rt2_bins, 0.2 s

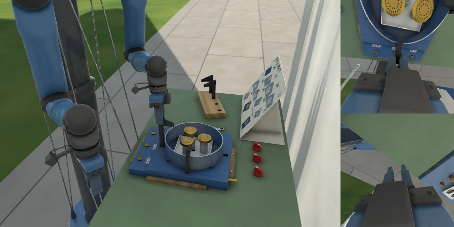R 328 -322 181, 0 0 -100, 94 -35 0, 24. L 266 85 161, 8 -6 -100, 34 -94 8, 12. Base. Camera 832 -678 768, -48 71 -52, 83 55 -1

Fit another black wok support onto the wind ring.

0 128 128 128 128 128 128 191 130 127 126 130 129 128 255 128 128 128
